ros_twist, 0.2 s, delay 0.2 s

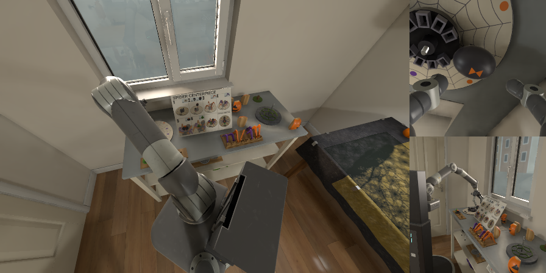R 658 -361 114, -6 -27 -96, 88 -46 7, 76, tips 0 -51 176, 30 125 157, 0 48 178, -30 123 158. Base. Head -63 53. Camera -26 90 829, 27 -54 -80, -89 -45 0

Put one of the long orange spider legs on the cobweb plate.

twist: {linear: {x: -0.070, y: -0.072, z: 0.213}, angular: {x: 0.05, y: -0.03, z: -0.16}}
gripper: {position: 0.058}
thumb: {thumb_x: 0.000, thumb_y: 0.020, thumb_z: 0.000}
index: {index_x: 0.000, index_y: -0.005, index_z: 0.005}
middle: {middle_x: 0.000, middle_y: -0.027, middle_z: -0.002}
ring: {ring_x: 0.000, ring_y: -0.008, ring_z: 0.003}
cmd_vel: {linear: {x: 0.000, y: 0.000}, angular: {z: 0.00}}
head: {pan: 0.00, tilt: 0.00}
